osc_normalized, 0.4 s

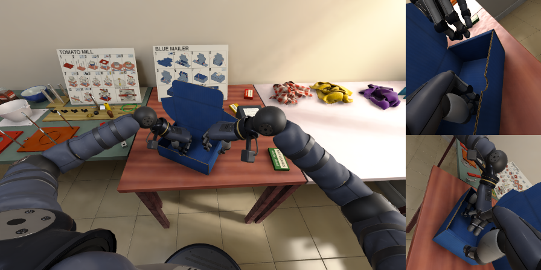R 449 72 106, 11 13 -99, 13 98 14, 27, tips 14 26 125, 24 68 125, 6 68 125, -10 41 63, -22 40 57. L 470 204 15, 1 -1 -100, -46 89 -1, 0, tips 15 -50 118, 24 -43 123, 6 -35 120, -10 -42 60, -22 -41 55. Base. Camera 124 21 523, 66 19 -73, 28 -96 0

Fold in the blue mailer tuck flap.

[0.004, 0.011, 0.123, 0.037, 0.018, -0.207, 0.49, -0.001, 0.006, 0.000, 0.001, -0.007, 0.004, 0.000, -0.006, 0.000, 0.001, -0.015, 0.013, -0.003, 0.000, 0.013, 0.000, 0.000, 0.000, 0.000, 0.000, 0.000, 1.00, 0.000, 0.000, 0.000, 0.000, 0.000, 0.000, 0.000, 0.000, 0.000, 0.000, 0.000, 0.000, 0.000, 0.000, 0.000, 0.000, 0.000, 0.000]
